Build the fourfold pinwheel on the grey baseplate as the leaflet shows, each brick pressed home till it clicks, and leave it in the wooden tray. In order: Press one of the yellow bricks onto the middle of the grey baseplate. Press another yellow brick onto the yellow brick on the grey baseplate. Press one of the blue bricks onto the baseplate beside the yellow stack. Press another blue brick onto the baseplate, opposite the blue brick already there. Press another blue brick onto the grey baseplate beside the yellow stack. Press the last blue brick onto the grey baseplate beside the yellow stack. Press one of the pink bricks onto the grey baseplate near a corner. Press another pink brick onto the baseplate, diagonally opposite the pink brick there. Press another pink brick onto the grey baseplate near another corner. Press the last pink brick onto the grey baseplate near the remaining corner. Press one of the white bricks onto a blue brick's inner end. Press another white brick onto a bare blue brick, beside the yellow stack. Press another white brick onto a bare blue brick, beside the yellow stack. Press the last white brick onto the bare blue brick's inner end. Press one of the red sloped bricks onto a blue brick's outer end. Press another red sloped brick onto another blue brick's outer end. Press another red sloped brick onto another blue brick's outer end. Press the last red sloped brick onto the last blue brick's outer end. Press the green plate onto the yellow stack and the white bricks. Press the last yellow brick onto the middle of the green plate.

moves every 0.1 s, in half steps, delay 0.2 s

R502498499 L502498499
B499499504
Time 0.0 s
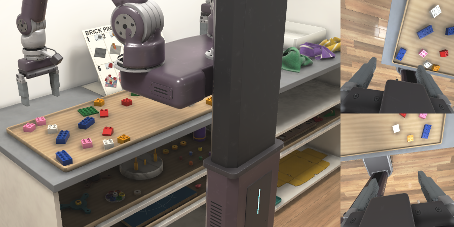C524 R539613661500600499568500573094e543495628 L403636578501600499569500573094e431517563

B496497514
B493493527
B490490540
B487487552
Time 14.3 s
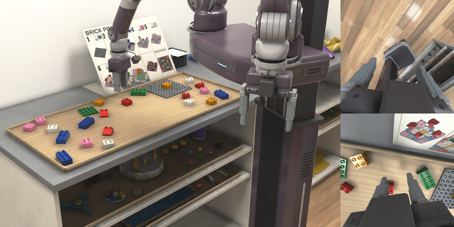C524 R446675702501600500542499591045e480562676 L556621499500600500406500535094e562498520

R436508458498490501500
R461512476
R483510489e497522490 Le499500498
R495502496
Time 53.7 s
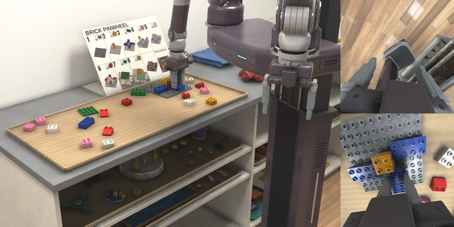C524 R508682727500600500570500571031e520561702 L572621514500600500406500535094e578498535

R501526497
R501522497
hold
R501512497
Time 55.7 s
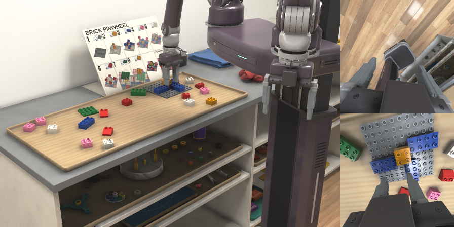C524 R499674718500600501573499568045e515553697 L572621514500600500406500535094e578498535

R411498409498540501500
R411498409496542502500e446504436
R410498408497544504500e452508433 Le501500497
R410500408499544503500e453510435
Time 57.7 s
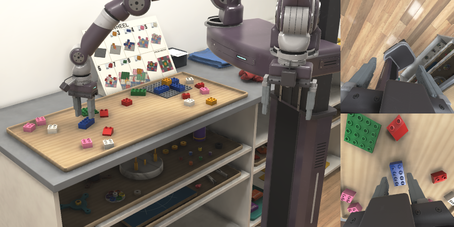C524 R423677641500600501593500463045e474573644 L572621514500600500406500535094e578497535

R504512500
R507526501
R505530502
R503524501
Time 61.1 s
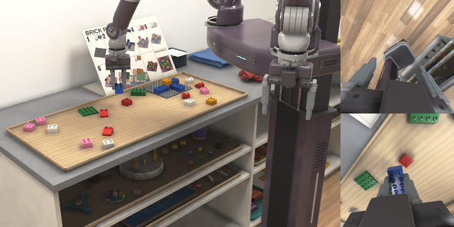C524 R451667687499600499598501517031e488553670 L572621514500600500406500535094e578498534

R570500607502460499500
R570498607504458498500
R568500607504460498500
R569502608502462499500
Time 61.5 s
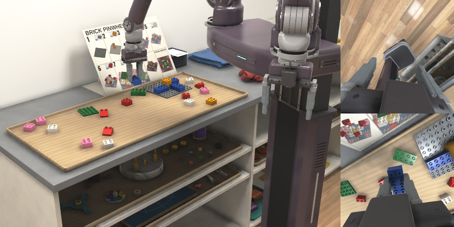C524 R465667710499600499589501547031e496552685 L572621514500600500406500535094e578498534

R566510603502468499500
R561524594504476498500
R546534571504484498500
R525540537
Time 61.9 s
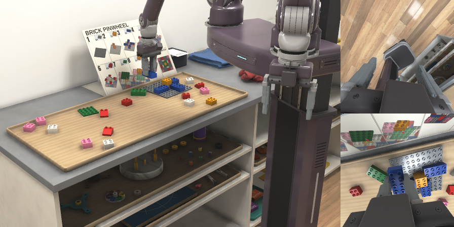C524 R479669733499600499574501568031e505556698 L572621514500600500406500535094e578498534

R508532511
hold
hold
hold
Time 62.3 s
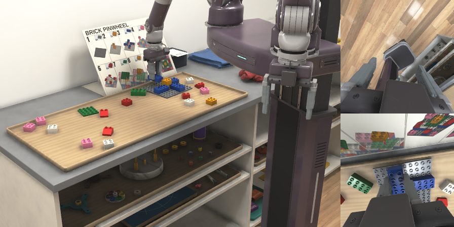C524 R483676740500600500570500571031e508565704 L572621515500600500406500535094e578498534

hold
hold
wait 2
R501498497
hold
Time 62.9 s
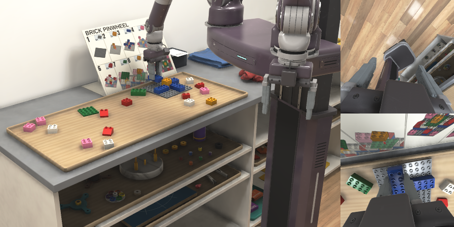C524 R483676740500600500570500571031e508565704 L572621514500600500406500535094e578498534

hold
R503508494
R506516490
R505518493
R503514496501500502500
R504512498
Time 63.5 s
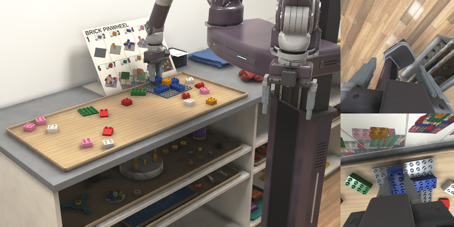C524 R484678739500600500570500571031e508566704 L572621514500600500406500535094e578498534

R504510498
R501504497
R498500496
R501500497
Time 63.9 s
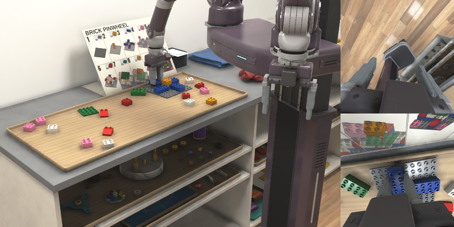C524 R485681738500600500570500571031e508569704 L572621514500600500406500535094e578498534

R503502501
R503508501
R502516499
R502522499
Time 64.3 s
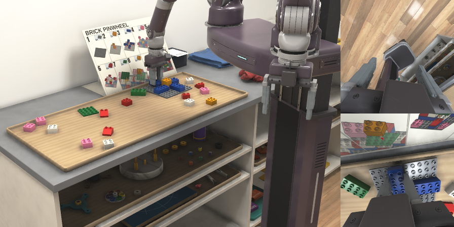C524 R484682738499600500570500571031e508569704 L572621514500600500406500535094e578497534

R502526499
R502524499
R502522499
R502512499
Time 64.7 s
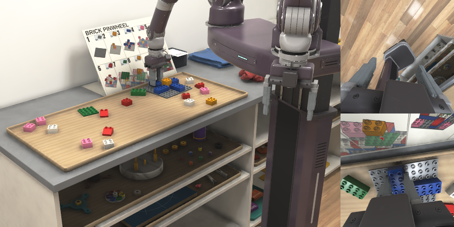C524 R484683738500600500570500571031e508571704 L572622514500600500406500535094e578497534

R502502499
R502500499
hold
hold
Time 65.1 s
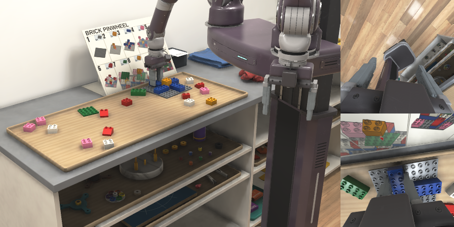C524 R484683738499600500570500571031e508570704 L572621514500600500406500535094e578498534

R502500499500500500514
hold
hold
hold
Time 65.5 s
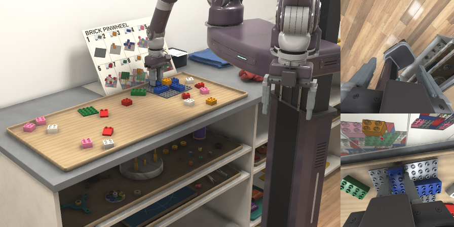C524 R484683738499600500570500571044e508570704 L572621514500600500406500535094e578498535

R501492497
R498472496
R493448492
R470434475500504500500
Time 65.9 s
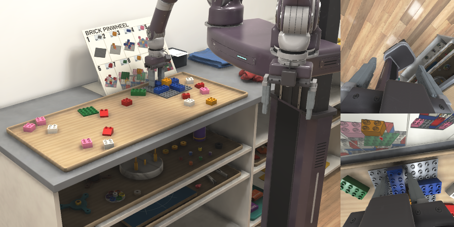C524 R484682738499600500570500571045e508570704 L572621514500600500406500535094e578497535

R446434452499510498500e476452461
R421458431497514499500e461472450
R408484420498516501500e449494453
R405498418498516501500e444506453
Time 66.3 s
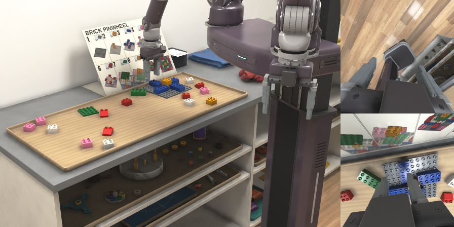C524 R478670733500600501572500569045e506559699 L572621515500600500406500535094e578498534

R403498419498518501500e444508453
R405498418498518501500
R405498418498518501500
R404498416498518501500
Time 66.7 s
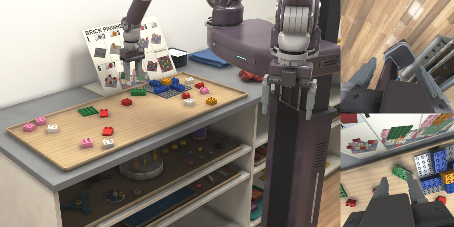C524 R458669716500600501580500559045e494559688 L572621514500600500406500535094e578498535

R404498416499516503500
R408500420499514503500
R417502427498512501500
R441508446
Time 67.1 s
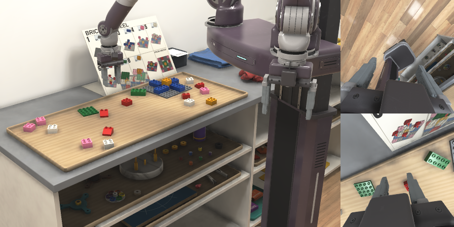C524 R438668699500600501587499549045e483563677 L572621514500600500406500535094e578498535

R463510466
R482506485
R497500495499500503500
R502498499
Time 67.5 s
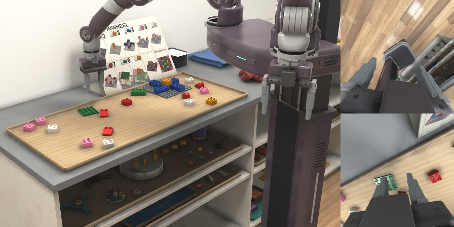C524 R424670687501600501590499544045e476571670 L572621514500600500406500535094e578498535

hold
hold
B506502500
B518506500
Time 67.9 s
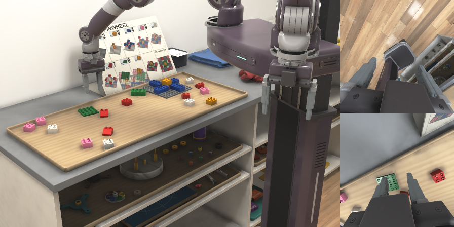C524 R424671687500600500590500544045e476572670 L572621514500600500406500535094e578498535

B531510500
B541514500
B550517500
B556519500
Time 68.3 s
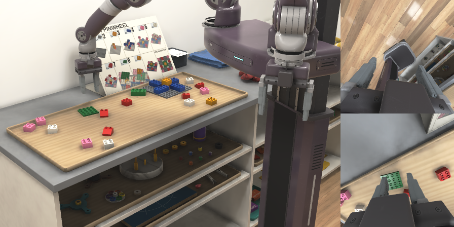C524 R419670683499600500590501544045e471571665 L568621510499600499406500535094e572498530

B559520500
B560520500
B557519500
B551517500
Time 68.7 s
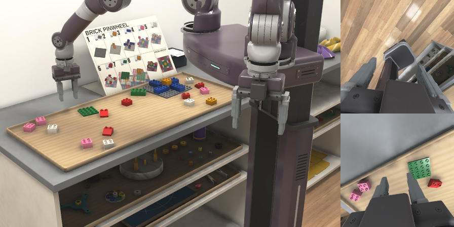C524 R400671665500600500590500544045e453572648 L548621492500600500406500535094e555498513

B542514500
B532510500
B520506500
hold
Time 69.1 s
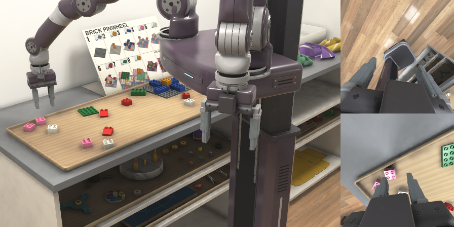C524 R382671648500600500590500544045e436571632 L531622476500600500406500535094e537497497

hold
hold
hold
hold
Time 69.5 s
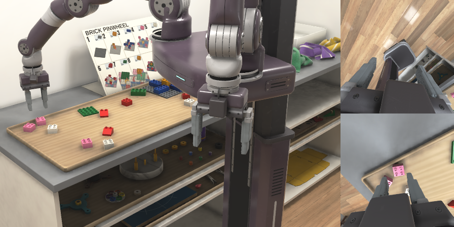C524 R379671645500600500590500544045e432571629 L527621473500600500406500535094e534497494

hold
hold
hold
R504500500
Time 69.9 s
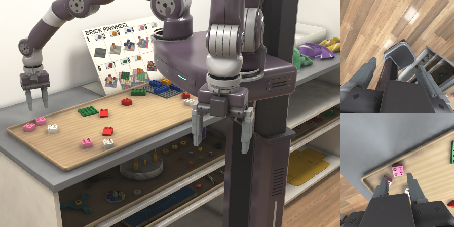C524 R379671645500600500590500544045e432572629 L527621473500600500406500535094e533498493

R507516501
R508532502
R505544502
R504548500
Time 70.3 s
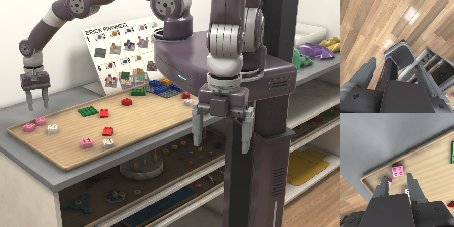C524 R380672645500600500590500544045e432573629 L527621473500600500406500535094e533498493

R503540501
R503526501
R502512499
hold
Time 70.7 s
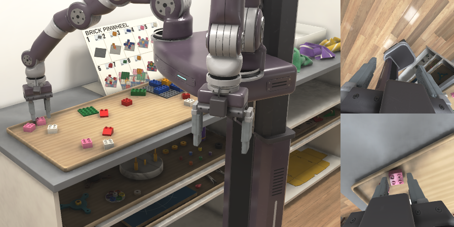C524 R380682646500600500590500544045e432582629 L527621473500600500406500535094e533498493

hold
hold
R502498499500500500460
R503498501500500500460
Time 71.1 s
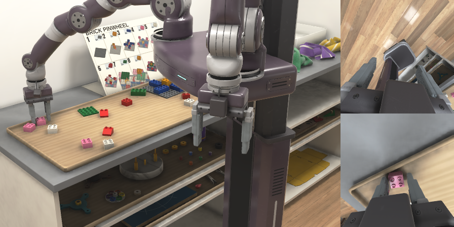C524 R380684646500600500590500544045e432584629 L527621473500600500406500535094e533498493

R503498501500500500460
R502498499500500500490
R502484499500500500490
R505462502500500500490
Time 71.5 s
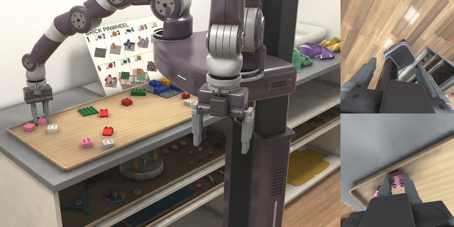C524 R380684646500600500590500544031e432584629 L527621473500600500406500535094e533498493

R521438509500498500500
R549422519500496500500
R578428530499492498500
R601452538501488497500
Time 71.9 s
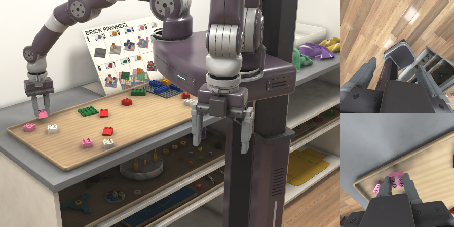C524 R383675647499600500589501545031e433575630 L527621473500600500406500535094e533498493

R613476543501486497500
R616492546501484497500
R616498546501484497500
R616498546501484497500
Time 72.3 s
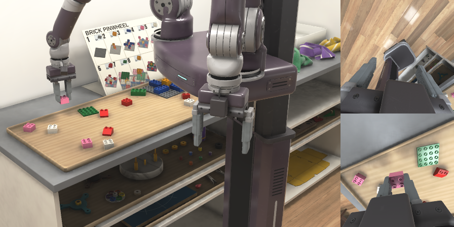C524 R404666655499600500585501553031e442556635 L527621473500600500406500535094e533498493

R616498546501486497500
R616500546501486497500
R616500546501484497500e562484534
R616498546501484497500e568488533
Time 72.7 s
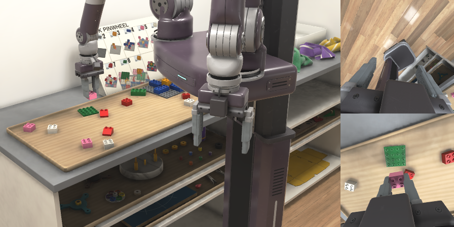C524 R428666665499600500578501562031e454549643 L527621473500600500406500535094e533498493

R613500543501486497500
R606502540501490497500
R587504534501494497500
R560510522
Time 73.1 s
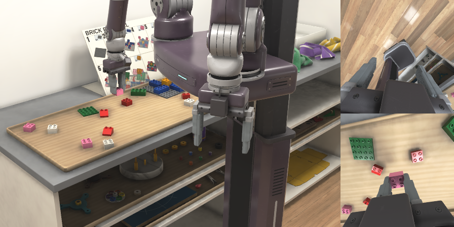C524 R452666675499600500571501570031e468546651 L528621473500600500406500535094e533498493

R532510512
R514504504
hold
hold
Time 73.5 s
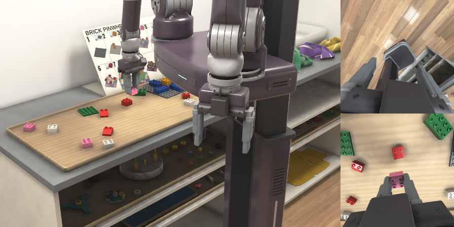C524 R463668679500600500570500572031e476547655 L528621473500600500406500535094e533498493

hold
B497499500
B487496500
B473491500
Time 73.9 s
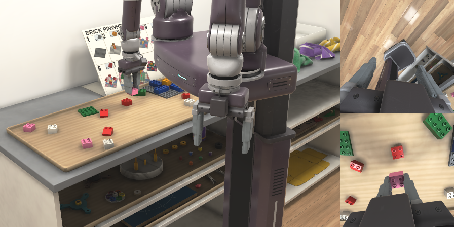C524 R463668679500600500570500572031e476547656 L528621473500600500406500535094e533498493

B460487500
B450484501
B445482501
B445481500
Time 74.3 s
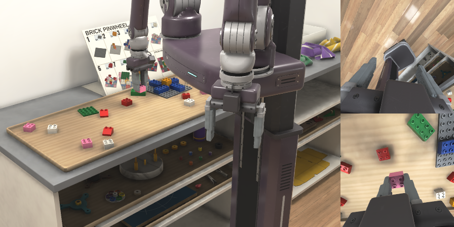C524 R473668688500600500570500572031e484547663 L537622482500600500406500535094e542497501

B448483500
B455485500
B466489500
B480493500
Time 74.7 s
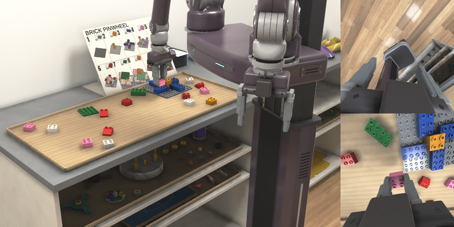C524 R491668706500600500570500572031e502547680 L556621499500600500406500535094e560498517

hold
hold
hold
hold
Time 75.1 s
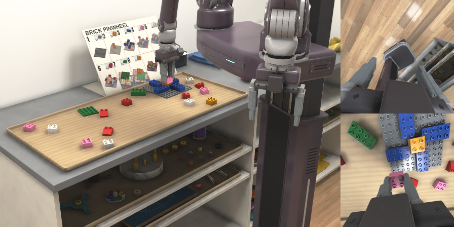C524 R497668711500600500570500572031e509547687 L562621505500600500406500535094e567498524

hold
hold
hold
hold
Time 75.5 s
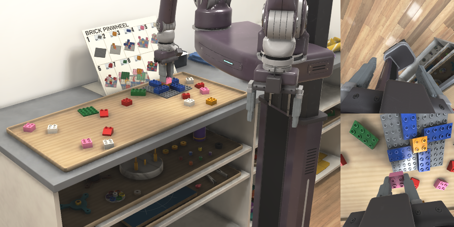C524 R496668710500600500570500572031e509547687 L561621504500600500406500535094e567498524

hold
hold
R502520499
R502540499
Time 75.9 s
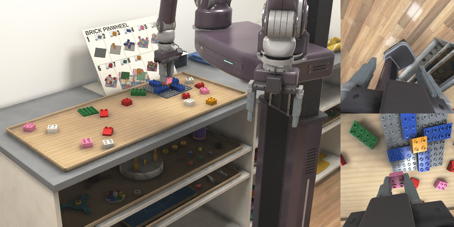C524 R496668710500600500570500572031e509547687 L561621504500600500406500535094e567498524

R499544498
R499536498
R501520497
hold
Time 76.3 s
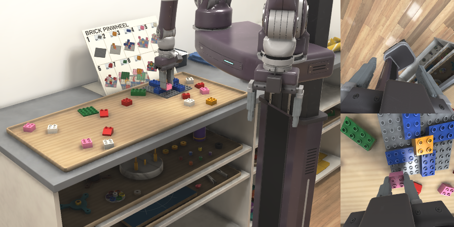C524 R496676710500600499570500572031e508553688 L561621504500600500406500535094e567498524

hold
hold
R500506500
R500512500
